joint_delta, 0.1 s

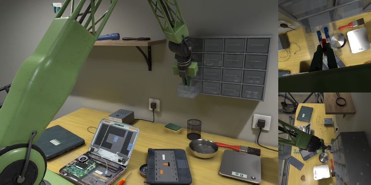R joints 6 34 107 19 15 151, 910 -72 357, 42 4 -91, 9 -100 0, 13. Torso joints 733. Base. Camera -112 -528 667, 76 58 -29, 59 -81 -4

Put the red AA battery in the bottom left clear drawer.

R498519488467516534494 B500500500
